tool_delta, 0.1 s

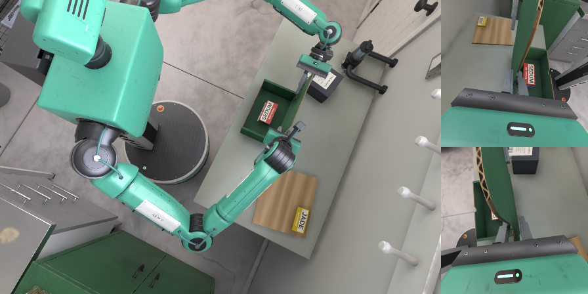R 230 874 222, 28 77 56, 90 -1 -44, 23. L 301 875 378, -35 56 -75, -90 2 44, 7. Base. Camera 1046, 0 98 19, 100 0 0

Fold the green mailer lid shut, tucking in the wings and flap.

R498500494500500500510 L500500500501500500493 B500500500
